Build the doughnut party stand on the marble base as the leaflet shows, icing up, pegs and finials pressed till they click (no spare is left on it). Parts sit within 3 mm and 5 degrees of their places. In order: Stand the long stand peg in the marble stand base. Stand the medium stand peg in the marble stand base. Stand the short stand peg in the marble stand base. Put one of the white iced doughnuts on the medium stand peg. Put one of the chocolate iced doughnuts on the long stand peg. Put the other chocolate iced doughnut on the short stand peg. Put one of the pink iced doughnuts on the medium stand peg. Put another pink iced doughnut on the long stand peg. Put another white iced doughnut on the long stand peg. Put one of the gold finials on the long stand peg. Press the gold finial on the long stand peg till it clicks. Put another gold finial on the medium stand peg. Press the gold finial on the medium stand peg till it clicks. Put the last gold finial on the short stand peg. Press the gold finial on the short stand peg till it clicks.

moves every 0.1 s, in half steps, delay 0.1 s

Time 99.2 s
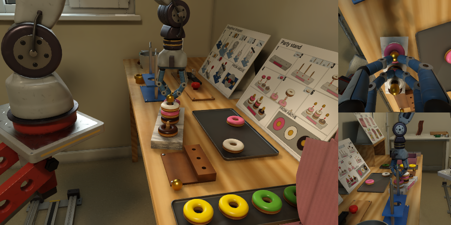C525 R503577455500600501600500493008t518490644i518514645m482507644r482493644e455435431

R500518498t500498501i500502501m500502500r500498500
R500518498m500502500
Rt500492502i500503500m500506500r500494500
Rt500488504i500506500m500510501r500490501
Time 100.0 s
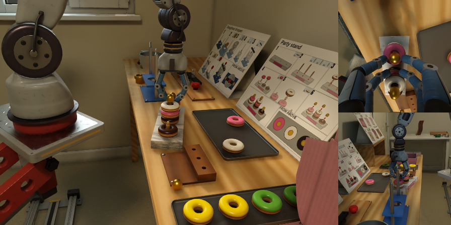C525 R503579454500600500600500493032t518475647i518524646m482519646r482482646e457436432

Rt500504499i500499500m500499500r500501500
Rt500505499i500496500m500496500r500504500
Rt500506500i500495500r500504500
hold
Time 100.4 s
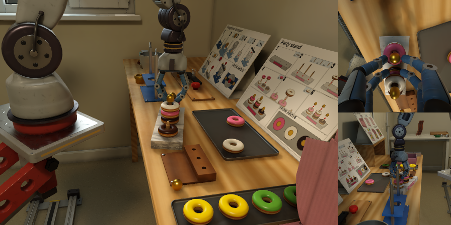C525 R503579454500600500600500493028t518479647i518522647m482519646r482481646e457436432

Rt501500500i500499500m500499500
Rt500503498i500494498m500495498r500506498
hold
Rt500504499i500494498m500495499r500506498
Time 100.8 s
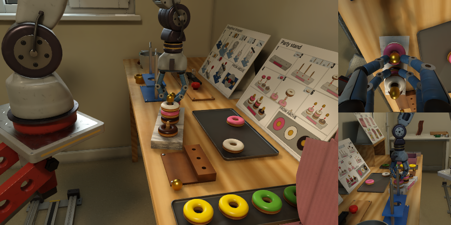C525 R503579454500600500600500493022t519482646i518519647m482516646r482484646e457436432

hold
R500494500
R500488500m500499500
R500488500
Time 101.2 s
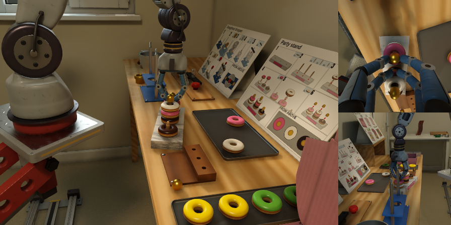C525 R503579454500600500600500493020t519483646i518519646m482511645r482490644e457436432

hold
Rt500504499i500495499m500499500r500501500
Rt500503499
hold
R500498500t500504499i500495499m500499500r500501500
R500494500
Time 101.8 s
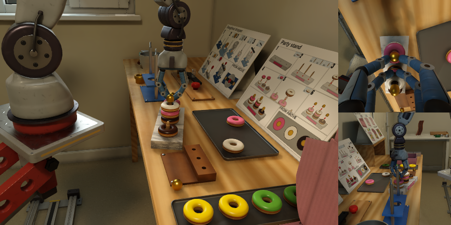C525 R503577454500600500600500493017t519484646i518517646m482510645r482491644e456436431

R500494500m500499500
Ri500495499m500499500r500501500
Rt500503499m500499500
Rm500499500r500501500
R500498500t500502499i500497499
R500488500t500501500i500499500
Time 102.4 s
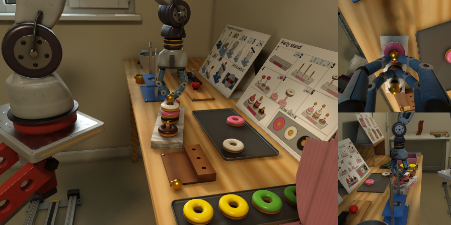C525 R503576454500600500600500493014t519486646i518515646m482509645r482492644e455435431

R500476500t500499500i500501500m500501500r500499500
R500462498m500502500r500498500
R500452490500504500500t500494500i500506500m500509501r500491501
R500452470502526500500t500491501i500509501m500513502r500487502
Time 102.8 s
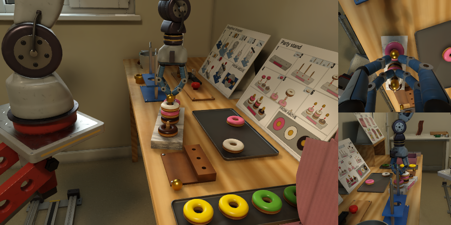C525 R503572454500600500600500493014t519485646i518515646m482509645r482492644e452434429

R503460450506550502500t500491501i500509501m500514502r500486502
R503478434508562504500i500506500r500490501
R505494428508564504500
R503508426506564506500
